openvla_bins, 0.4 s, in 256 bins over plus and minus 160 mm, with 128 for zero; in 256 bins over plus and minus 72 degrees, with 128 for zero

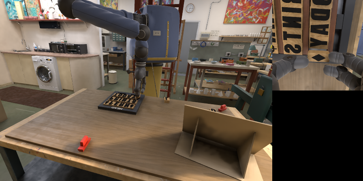R 20 22 837, -4 93 36, 25 -34 90, 35, tips 0 -30 160, 15 31 161, -15 23 159. Base. Camera 1266, 3 -93 -36

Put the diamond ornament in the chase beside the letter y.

128 133 128 129 128 129 33 128 128 128 128 128 128 128 128 128 128 128 128
